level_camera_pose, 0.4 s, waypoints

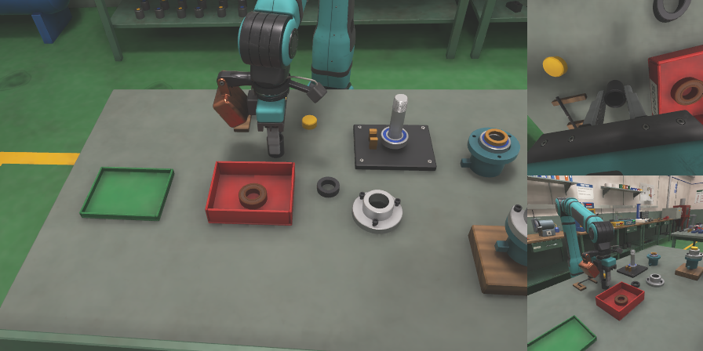R -22 630 686, 0 100 0, -10 0 -99, 33. Camera 662, -5 73 68, 100 7 0
R495658421500600500490500401033

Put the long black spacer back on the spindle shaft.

R496652421500600500490500401000
